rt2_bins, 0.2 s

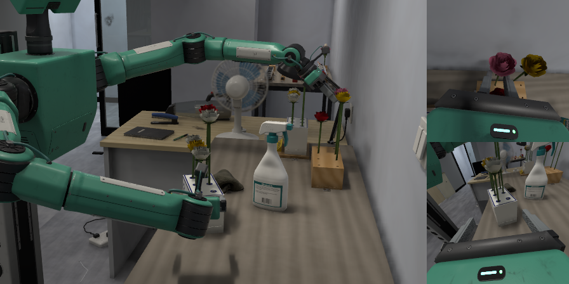R 602 -224 138, -24 94 -25, 97 25 2, 110. L 894 469 274, 73 -4 -68, -5 -100 0, 26. Base. Camera 930 -1322 630, -24 93 -29, 97 26 1

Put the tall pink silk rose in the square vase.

0 128 128 128 128 128 128 0 141 127 116 128 128 128 194 128 128 128
